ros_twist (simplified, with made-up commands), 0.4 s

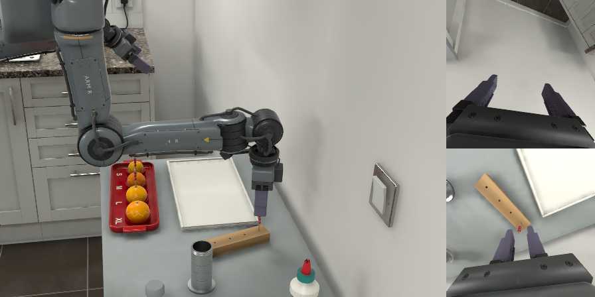R 408 -373 95, 0 0 -100, 52 86 0, 29. L 376 341 248, 73 18 -66, 2 96 28, 94. Base. Camera -244 -1402 854, 42 79 -45, 89 -46 3

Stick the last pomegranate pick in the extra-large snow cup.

right_twist: {linear: {x: 0.001, y: 0.002, z: -0.062}, angular: {x: 0.00, y: 0.00, z: 0.00}}
right_gripper: {position: 0.029}
left_twist: {linear: {x: 0.000, y: 0.000, z: 0.000}, angular: {x: 0.00, y: 0.00, z: 0.00}}
left_gripper: {position: 0.094}
cmd_vel: {linear: {x: 0.000, y: 0.000}, angular: {z: 0.000}}
